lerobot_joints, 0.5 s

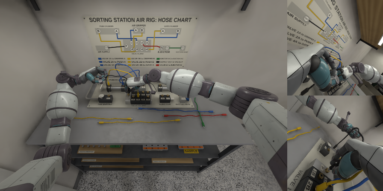R joints 75 30 -83 85 105 -29 -61, 737 102 101, 32 33 -89, 0 94 35, 0, tips 19 49 152, 35 72 156, 8 62 151. L joints 39 20 7 74 101 -87 0, 713 238 225, -33 -92 -20, -90 37 -21, 0, tips 24 -47 134, 28 -65 136, 9 -56 79. Torso joints 563. Base. Head 0 45. Camera 117 0 666, 71 0 -71, 0 -100 0
{"right_j1.pos": 75.1, "right_j2.pos": 29.9, "right_j3.pos": -83.5, "right_j4.pos": 84.6, "right_j5.pos": 105.3, "right_j6.pos": -28.8, "right_j7.pos": -60.7, "right_grip.pos": 0, "right_thumb_x.pos": 18.6, "right_thumb_y.pos": 49.2, "right_thumb_z.pos": 152.2, "right_index_x.pos": 35.2, "right_index_y.pos": 71.8, "right_index_z.pos": 155.9, "right_middle_x.pos": 8.1, "right_middle_y.pos": 61.8, "right_middle_z.pos": 151.4, "left_j1.pos": 38.8, "left_j2.pos": 20.3, "left_j3.pos": 7.4, "left_j4.pos": 73.6, "left_j5.pos": 100.9, "left_j6.pos": -87.4, "left_j7.pos": 0.3, "left_grip.pos": 0, "left_thumb_x.pos": 24.3, "left_thumb_y.pos": -47.1, "left_thumb_z.pos": 134.2, "left_index_x.pos": 27.8, "left_index_y.pos": -64.9, "left_index_z.pos": 136.0, "left_middle_x.pos": 9.0, "left_middle_y.pos": -55.9, "left_middle_z.pos": 78.6, "t1.pos": 562.9, "forward.pos": 0.0, "left.pos": 0.0, "turn_left.pos": 0.0, "pan.pos": -0.1, "tilt.pos": 45.0}

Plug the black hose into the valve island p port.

{"right_j1.pos": 73.4, "right_j2.pos": 29.2, "right_j3.pos": -81.7, "right_j4.pos": 83.2, "right_j5.pos": 106.8, "right_j6.pos": -28.8, "right_j7.pos": -63.6, "right_grip.pos": 0, "right_thumb_x.pos": 24.3, "right_thumb_y.pos": 70.0, "right_thumb_z.pos": 144.4, "right_index_x.pos": 31.2, "right_index_y.pos": 56.0, "right_index_z.pos": 150.2, "right_middle_x.pos": 8.2, "right_middle_y.pos": 58.5, "right_middle_z.pos": 149.6, "left_j1.pos": 38.9, "left_j2.pos": 20.3, "left_j3.pos": 7.4, "left_j4.pos": 73.6, "left_j5.pos": 101.0, "left_j6.pos": -87.4, "left_j7.pos": 0.3, "left_grip.pos": 0, "left_thumb_x.pos": 28.2, "left_thumb_y.pos": -71.0, "left_thumb_z.pos": 119.1, "left_index_x.pos": 32.7, "left_index_y.pos": -42.8, "left_index_z.pos": 119.7, "left_middle_x.pos": 9.0, "left_middle_y.pos": -56.1, "left_middle_z.pos": 79.0, "t1.pos": 562.8, "forward.pos": 0.0, "left.pos": 0.0, "turn_left.pos": 0.0, "pan.pos": 0.0, "tilt.pos": 45.0}
